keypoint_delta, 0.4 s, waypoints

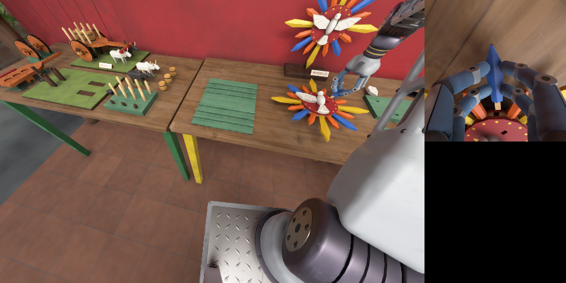R 586 399 555, 0 100 0, 52 0 -86, 12, tips 19 -14 145, 18 14 146, -18 13 146, -18 -13 146. Base. Camera 1299, 0 83 56, 100 0 0

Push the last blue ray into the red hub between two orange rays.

R500502499506499491493500512t500519490i500471484m500472484r500529483 B500500500
